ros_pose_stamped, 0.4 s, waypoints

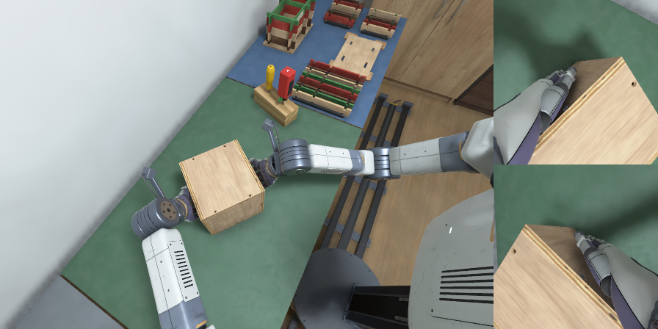R 560 -54 134, 65 62 -44, -2 -57 -82, 30, tips 57 103 75, 27 144 97, 4 153 102, -18 145 98, -40 122 87. L 612 16 135, -37 -82 -44, -54 -20 82, 29, tips 56 -104 74, 27 -143 97, 4 -153 102, -18 -145 97, -39 -120 88. Base. Camera 376 175 773, 26 -40 -88, -87 -49 -3
right_pose: {position: {x: 0.5602, y: -0.0543, z: 0.1335}, orientation: {x: -0.832, y: 0.167, z: -0.304, w: 0.432}}
right_gripper: {position: 0.0301}
right_thumb: {thumb_x: 0.0567, thumb_y: 0.1034, thumb_z: 0.0746}
right_index: {index_x: 0.0268, index_y: 0.1437, index_z: 0.0971}
right_middle: {middle_x: 0.0044, middle_y: 0.1534, middle_z: 0.1017}
right_ring: {ring_x: -0.0175, ring_y: 0.1447, ring_z: 0.0977}
right_little: {little_x: -0.0397, little_y: 0.1218, little_z: 0.0868}
left_pose: {position: {x: 0.6120, y: 0.0163, z: 0.1353}, orientation: {x: 0.773, y: -0.348, z: -0.003, w: 0.530}}
left_gripper: {position: 0.0294}
left_thumb: {thumb_x: 0.0557, thumb_y: -0.1038, thumb_z: 0.0743}
left_index: {index_x: 0.0268, index_y: -0.1431, index_z: 0.0971}
left_middle: {middle_x: 0.0041, middle_y: -0.1534, middle_z: 0.1019}
left_ring: {ring_x: -0.0177, ring_y: -0.1447, ring_z: 0.0972}
left_little: {little_x: -0.0392, little_y: -0.1204, little_z: 0.0885}
base: {forward: 0.0000, left: 0.0000, turn_left: 0.000}

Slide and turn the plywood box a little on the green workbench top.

right_pose: {position: {x: 0.5731, y: -0.0361, z: 0.1336}, orientation: {x: -0.832, y: 0.168, z: -0.305, w: 0.432}}
right_gripper: {position: 0.0295}
right_thumb: {thumb_x: 0.0561, thumb_y: 0.1038, thumb_z: 0.0744}
right_index: {index_x: 0.0267, index_y: 0.1434, index_z: 0.0977}
right_middle: {middle_x: 0.0045, middle_y: 0.1534, middle_z: 0.1015}
right_ring: {ring_x: -0.0176, ring_y: 0.1441, ring_z: 0.0972}
right_little: {little_x: -0.0406, little_y: 0.1242, little_z: 0.0835}
left_pose: {position: {x: 0.6002, y: -0.0001, z: 0.1343}, orientation: {x: 0.774, y: -0.348, z: -0.003, w: 0.529}}
left_gripper: {position: 0.0300}
left_index: {index_x: 0.0268, index_y: -0.1428, index_z: 0.0968}
left_middle: {middle_x: 0.0048, middle_y: -0.1533, middle_z: 0.1021}
left_ring: {ring_x: -0.0173, ring_y: -0.1447, ring_z: 0.0979}
left_little: {little_x: -0.0403, little_y: -0.1229, little_z: 0.0852}
base: {forward: 0.0000, left: -0.0001, turn_left: 0.000}
